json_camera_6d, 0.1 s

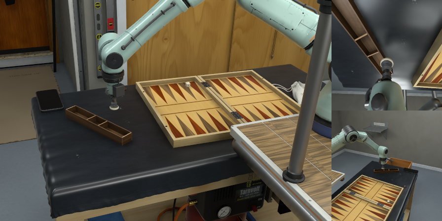R -165 -9 1293, -2 89 46, 78 -27 56, 0. Camera 670, 3 -89 -46
{"arm": {"position": [-0.165, -0.009, 1.293], "rotation": [-0.625, -0.373, 0.686, 0.780, -0.271, 0.563], "gripper": 0.000}}

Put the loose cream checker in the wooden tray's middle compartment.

{"arm": {"position": [-0.202, -0.005, 1.294], "rotation": [-0.625, -0.376, 0.685, 0.781, -0.269, 0.564], "gripper": 0.000}}
